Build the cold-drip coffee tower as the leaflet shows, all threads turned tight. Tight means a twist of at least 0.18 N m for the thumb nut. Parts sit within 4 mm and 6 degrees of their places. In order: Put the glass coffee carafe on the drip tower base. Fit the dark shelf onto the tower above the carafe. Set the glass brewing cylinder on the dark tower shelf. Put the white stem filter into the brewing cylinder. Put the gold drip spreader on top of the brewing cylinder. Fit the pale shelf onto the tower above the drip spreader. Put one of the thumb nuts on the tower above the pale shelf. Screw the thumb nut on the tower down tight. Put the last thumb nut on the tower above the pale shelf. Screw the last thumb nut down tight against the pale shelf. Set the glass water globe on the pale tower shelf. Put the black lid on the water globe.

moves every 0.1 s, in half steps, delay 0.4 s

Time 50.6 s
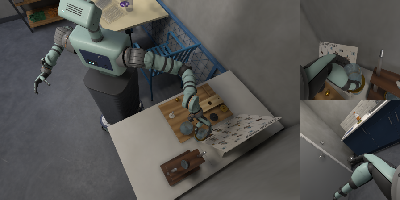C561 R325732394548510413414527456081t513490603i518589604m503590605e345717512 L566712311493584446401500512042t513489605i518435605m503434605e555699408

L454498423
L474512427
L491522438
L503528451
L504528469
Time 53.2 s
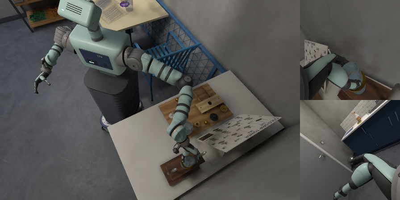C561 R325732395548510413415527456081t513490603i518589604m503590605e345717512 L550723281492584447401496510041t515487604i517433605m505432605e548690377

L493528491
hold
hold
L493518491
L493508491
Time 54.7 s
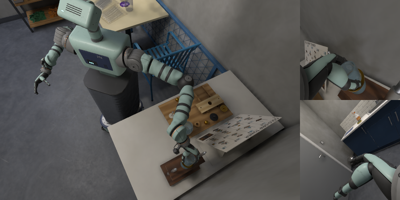C561 R324732394548510413414527456081t513490603i518589604m503590605e345717512 L550719280491585448401496510041t515488605i517435605m503433606e549686377

hold
L498496506
hold
Lt503469491m501511497
hold
hold
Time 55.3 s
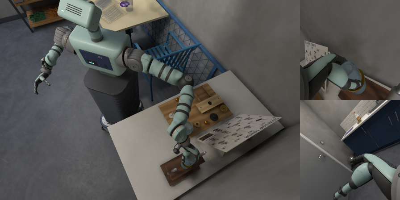C561 R325732394548510413414528456081t513490603i518589604m503590605e345717512 L550719280491585448401496510041t515488605i517435605m503433606e549686378

L498494499503504497500
L497494497507508494500
L494496493508512490500
L492496492510516487500
L494494493512516488500
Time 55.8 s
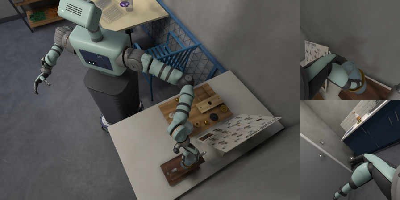C561 R325732394548510413414528456081t513490603i518589604m503590605e345717512 L550719280491585448401496511041t517488605i517435605m504434605e549686377

L496496494512516488500
L497498497510516487500
L496500498509514489500
L497500501508512490500
L497498501508508492500
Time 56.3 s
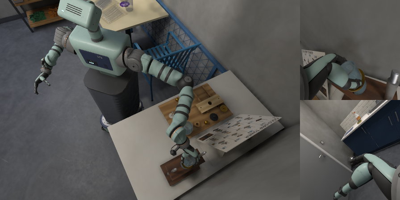C561 R325732394548510413414528456081t513490603i518589604m503590605e345717512 L549719278494590458403505524041t517488605i517435605m504434605e548686375

hold
hold
L499496502
hold
hold
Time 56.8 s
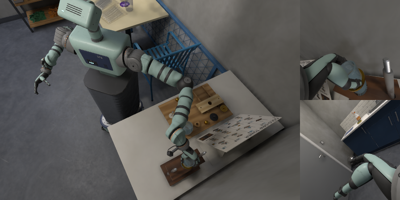C561 R325732394548510413414528456081t513490603i518589604m503590605e345717512 L549720278498594466407511535041t517488605i517435605m504434605e547685373

L499498502500502496500
L501500503499502493500
L501500503499500493500
L499500502499500493500
hold
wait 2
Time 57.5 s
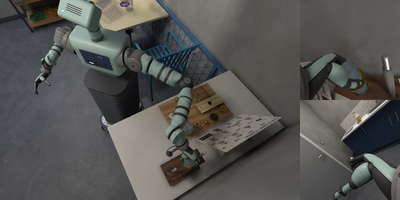C561 R325732394548510413414528456081t513490603i518589604m503590605e345717512 L549721278501594465408514535041t517488605i517435605m504434605e547686374

L499496502
L499498502501500503500
L499500502
L499500502501500503500
L499504502
L499504502
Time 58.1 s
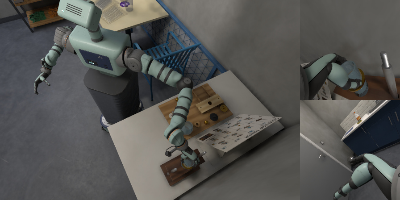C561 R325732394548510413414528456081t513490603i518589604m503590605e345717512 L549721278503594465408516535041t517488605i517435605m504434605e547686374

L497504501
L497506501
L499506502
L500504500
L499502502
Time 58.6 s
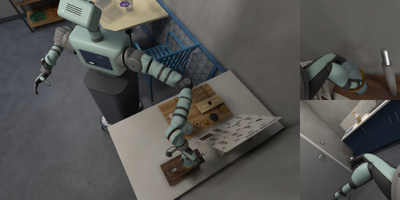C561 R324732394548510413414528456081t513490603i518589604m503590605e345717512 L549723278502594466408514536041t518488605i517435605m504434605e547687374

L499498502
Lt499469491
hold
hold
L499498502501500503500
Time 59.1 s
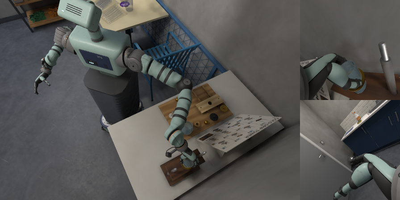C561 R325732394548510413414528456081t513490603i518589604m503590605e345717512 L549725278502594466408514536041t518488605i517435605m504434605e547688374

L499502502500500504500t500470492m501511498
L499510502500500504500
L499518502
L499518502499500502500
L499516502
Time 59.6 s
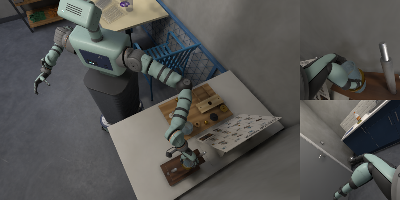C561 R324732394548510413414528456081t513490603i518589604m503590605e345717512 L549726278500594466407513536041t516488605i517435605m504433605e547688374

L499512502
L499506502
hold
Lt501469491
hold
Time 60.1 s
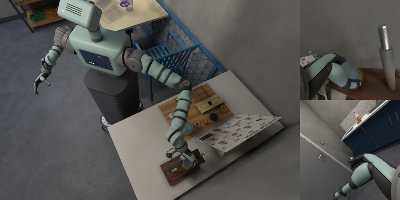C561 R325732394548510413414528456081t513490603i518589604m503590605e345717512 L549732278498594466407511536041t516488605i517435605m504433606e546691374

hold
L497498501t500484497i499510498m500506499
Lt499500500i500501500m500501500
L499498502t500501500i500499500m500499500
L499494502t500501500i500498500m500498500
L500484500t500501500i500498500m500497500
L500470500t500502500i500497500m500497500
L499454502t499508500i500492500m500492500
L497446503t498509500i500490500m500491500
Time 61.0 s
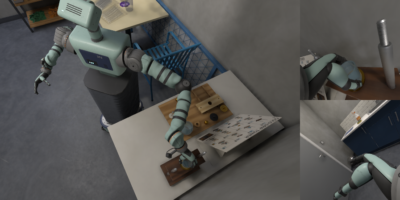C561 R324732394548510413415528456081t513490603i518589604m503590605e345717512 L549732278498594466407511536045t516491605i517433605m504432606e546691374

L497452501t497507500m499494500
L499464502i501496500m499497499
L500478500t498500500
hold
hold
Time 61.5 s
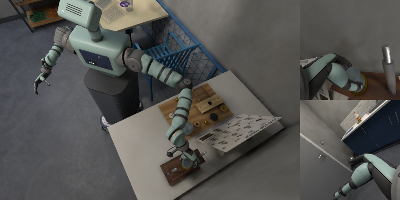C561 R324732394548510413414528456081t513490603i518589604m503590605e345717512 L549722278498594466407511536061t515498605i517424605m504424606e547686374

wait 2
Lt500501500i499499500m500505499
Lt500505500i498495500m500522493
Lt500509499i496491499m501534478
Lt500510499i496491499m502535466
L499496502m501522465
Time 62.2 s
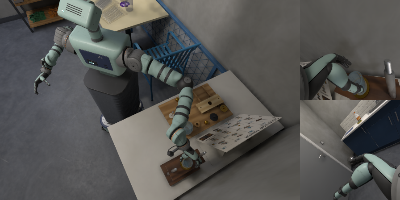C561 R324732394548510413414528456081t513490603i518589604m503590605e345717512 L549719278498594466407511536064t513499605i518422605m503422605e547685374

Lt500504499i498497499m500509481
Lm501502490
Lm500500496
hold
L498494504t500493501i500503501m500500498
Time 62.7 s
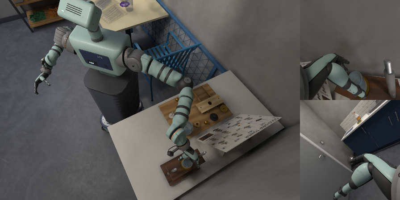C561 R324732394548510413414528456081t513490603i518589604m503590605e345717512 L549719278498594466407511536059t513510604i514412604m505463569e547685374

L496484516503504499500t500487501i500508501
L492472529503512497500t500484501i500511501
L490460546503518497500t500487500i500512500
L486454561506524496500t500488500i500513500
Re500500500 L481456577509528495500t500486500i500513500e527494572
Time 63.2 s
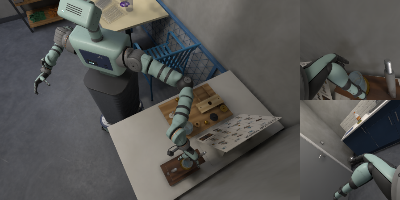C561 R324732394548510413414528456081t513490603i518589604m503590605e345717512 L549718279498594466407511536057t513507604i513412604m505463563e548684375

L486460587509530495500t500486500i500513500
L495472595509532495500i500512500
L501486598509532495500t500495499i500506499m500500499
L504500599509532493500t500502500i500501500m501500500
L503512598509532493500t500501500i500501500m500500501
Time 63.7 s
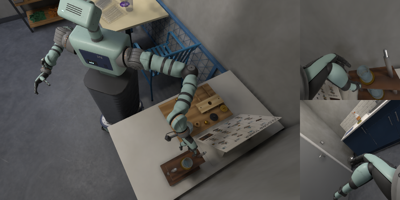C561 R324732394548510413415528456081t513490603i518589604m503590605e345717512 L545708295495596472418512555026t513487605i513432605m505463562e555680392

L501526596509530495500t501491498i501511498m500500499
L502538594509530495500t500499500i500501500m499500500
L500548589509532495500t500497500i500502500
L498556584509532495500t501489498i501509498m500500498
L498562579510532496500t500499500i500501500m501500500
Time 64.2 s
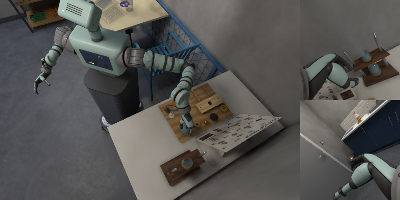C561 R325732394548510413415527456081t513490603i518589604m503590605e345717512 L545708322494598481439512579017t513481604i513440605m505463563e555698417

L497566575511532494500t501491498i501509498m500500499e447552575
L492572570509532493500t499508502i499493502m500500502
L490574565509532495500
L488574560509532495500m500500501
L486576555509530495500e440532545
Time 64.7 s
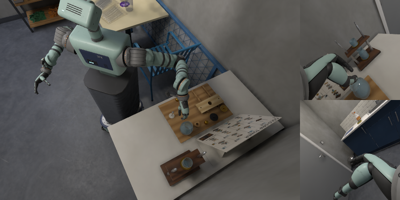C561 R325732394548510413414527456081t513490603i518589604m503590605e345717512 L545723346495599490466508594004t514472603i514448604m505463561e544713441

L489568543508524497500t500501500e447530530
L491558531505518498500
L493544517505512498500
L494528508503506497500
L498512504
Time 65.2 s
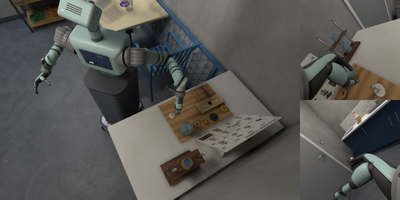C561 R324732395548510413414527456081t513490603i518589604m503590605e345717512 L543745363499600498495502600013t513479605i513442606m505463562e526724455

L500502500502502501500
hold
L499498497500500500500
hold
L499498497
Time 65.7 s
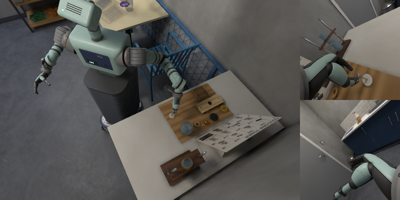C561 R324732395548510413414527456081t513490603i518589604m503590605e345717512 L542754368500600500503500600013t513479605i513442606m505463562e522726457

L502504496
L503512493
L501518492
L500524494t500496500i500503500
L499520497t500494500i500505500
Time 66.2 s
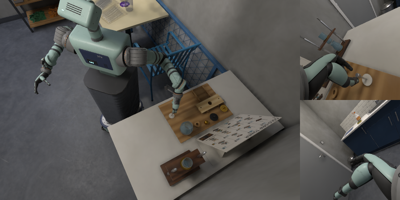C561 R324732395548510413415527456081t513490603i518589604m503590605e345717512 L542754368500600500503500600013t513479605i513442606m505463562e522726457

L499512497i500506500e486516496
L501506498t500494500i500506500e489512495
Lt500495500i500506500e496504500
Lt500495500i500506500
Lt500497499i500504499
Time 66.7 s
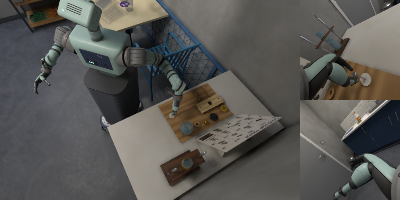C561 R324732394548510413415527456081t513490603i518589604m503590605e345717512 L542759366500600500503500600008t513475605i513445606m505463562e519730455

Lt501492497i502508497m500500498
Lt501486495i502513495m500500497
Lt501485494i502513494
Lt501485495i502514495m500500497
L499498497m500500497
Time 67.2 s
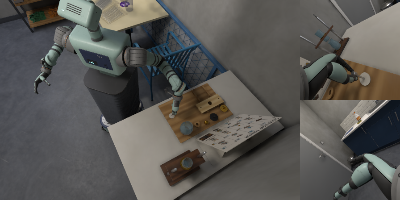C561 R324732395548510413415527456081t513490603i518589604m503590605e345717512 L542760366500600500503500600003t513472605i513450606m505463562e518730455

L500498496
Lm500500497
hold
hold
L499492497m500500498
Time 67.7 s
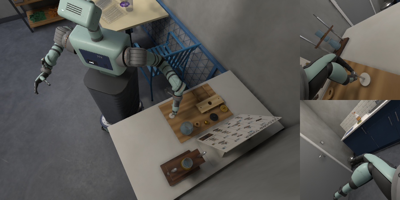C561 R324732395548510413415527456081t513490603i518589604m503590605e345717512 L542760366500600500503500600001t513471604i513450606m505463558e518730455

L500482496
L498470488
L496462479498498499500m500499498
L494452463498496499500
L494444446500496500500
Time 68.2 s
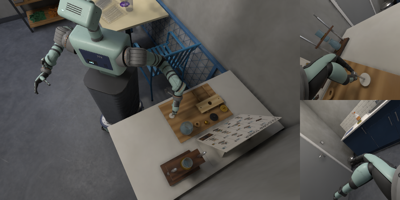C561 R324732395548510413414527456081t513490603i518589604m503590605e345717512 L542758366500600500503500600001t513471604i513450606m505463555e520729455

L492438430500496500500e567478437
L492436419500496500500e567476422
L493436417500494500500e566468415
L495434418500494500500e560458412
L497432419500496500500e552454411
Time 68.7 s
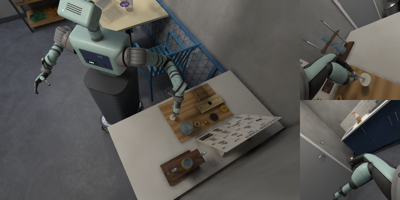C561 R324732395548510413415527456081t513490603i518589604m503590605e345717512 L541745354500600500500500600002t513471604i513450606m505462553e533724445

L500432418498496499500
L501432418498496499500
L503432419498496499500
L506434418498496499500
L508436419498496499500
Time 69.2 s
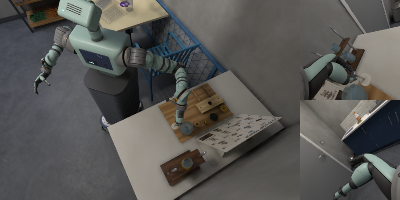C561 R325732394548510413414527456081t513490603i518589604m503590605e345717512 L540727331500600500495500600002t513471604i513450606m505462553e549712420

L510438418498496499500
L514442415e494446420
L517448412498498499500
L520458411498498499500
L520474415498498499500
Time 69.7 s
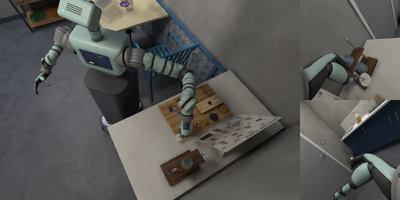C561 R325732394548510413414527456081t513490603i518589604m503590605e345717512 L542710308500600501492499600002t513471604i513450606m505462553e554694397

L521490422498498499500
L517504438
L512516455
L504522474498500499500
L499520491
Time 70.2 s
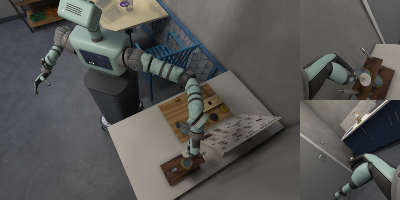C561 R324732394548510413414528456081t513490603i518589604m503590605e345717512 L548701284500600501489499599002t513471604i513450606m505462553e549679377

L498508499
L497500501498500499500
hold
hold
hold
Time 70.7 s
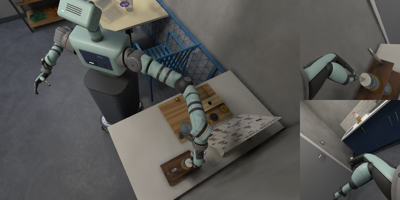C561 R325732394548510413414528456081t513490603i518589604m503590605e345717512 L551705278500600500489500599002t513471604i513450606m505462553e546682371

hold
L497496503
L498496506
hold
hold
hold
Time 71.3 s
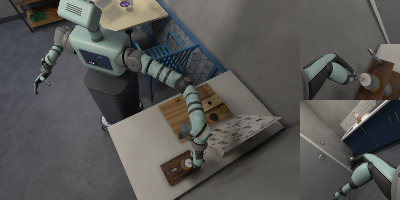C561 R325732394548510413414528456081t513490603i518589604m503590605e345717512 L550706278500600500489500599002t513471604i513450606m505462553e546682371

L498498506497500501500
L496502509495500502500
L498508510
L500514506497500501500
L498522504
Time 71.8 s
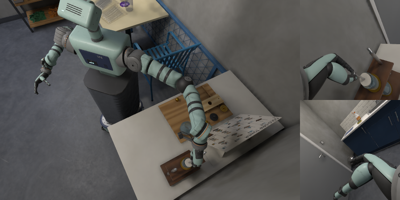C561 R324732394548510413414528456081t513490603i518589604m503590605e345717512 L550706278500600499489501599002t513471604i513450606m505462553e546682372

L497530501
L497534501
L497536501
L499536502
L499536502
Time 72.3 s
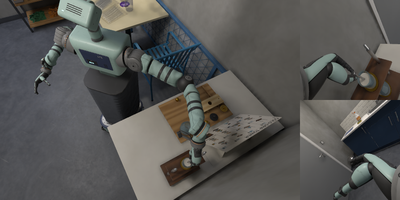C561 R325732394548510413414528456081t513490603i518589604m503590605e345717512 L550712279499600497489503599002t513471604i513450606m505462553e548686375

L499532502
L497526501
L497516501
L499508502
hold
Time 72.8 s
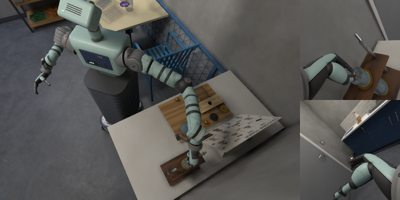C561 R325732394548510413414528456081t513490603i518589604m503590605e345717512 L550723279499600497489503599002t513471604i513450606m505462553e547692376

hold
Li503515494
L497496501
Lt502490497i502512496
Lt501496499i500504499
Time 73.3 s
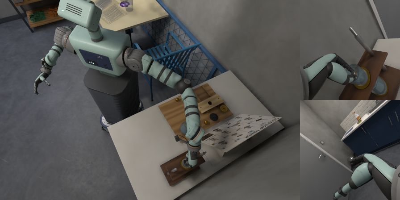C561 R325732394548510413414528456081t513490603i518589604m503590605e345717512 L550726279499600497489503599002t513471604i513450606m505462553e547693376

L499494502t500501500i499499500
L499492502t500501500i499498500
L499492502t500502500i499498500
L497484501t500503500i499498500
L498474504t500506500i499495500m500500501
